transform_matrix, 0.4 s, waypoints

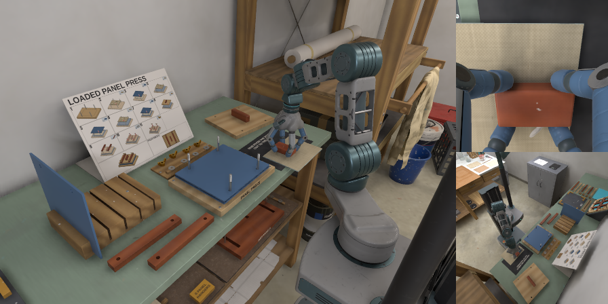R 466 -256 26, 0 0 -100, 74 -68 0, 62, tips 0 -40 156, 40 0 157, 0 41 157, -41 0 157. Base. Camera -32 687 666, 54 -65 -54, -76 -65 2
matrix: 0.677 0.736 -0.002 0.466 0.736 -0.677 0.001 -0.256 -0.001 -0.003 -1.000 0.026; gripper: 0.062; thumb: 0.000 -0.040 0.156; index: 0.040 0.000 0.157; middle: 0.000 0.041 0.157; ring: -0.041 0.000 0.157
base: 0.000 0.000 0.000

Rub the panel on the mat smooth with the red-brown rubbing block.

matrix: 0.675 0.738 -0.004 0.467 0.738 -0.675 0.001 -0.290 -0.002 -0.004 -1.000 0.021; gripper: 0.047; thumb: 0.000 -0.017 0.148; index: 0.005 -0.001 0.142; middle: -0.002 0.006 0.141; ring: -0.004 -0.001 0.140
base: 0.000 0.000 -0.001
